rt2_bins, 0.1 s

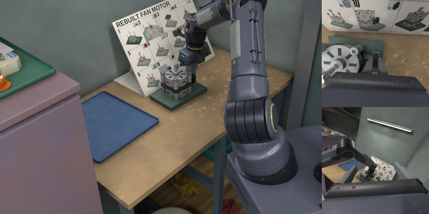R 349 -122 489, 55 83 -7, 78 -48 39, 110. L 604 181 64, 14 7 -99, 47 -88 0, 14. Base. Camera -668 588 857, 80 -18 -58, -25 -97 -5

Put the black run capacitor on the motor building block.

0 128 128 128 128 128 128 0 128 128 126 128 128 128 235 128 128 128
